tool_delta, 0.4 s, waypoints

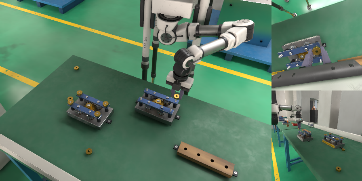R 190 772 693, 0 100 0, 87 0 -50, 27. Base. Camera 887, -1 73 69, 100 1 0

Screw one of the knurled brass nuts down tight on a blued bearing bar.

R500500503500500500492
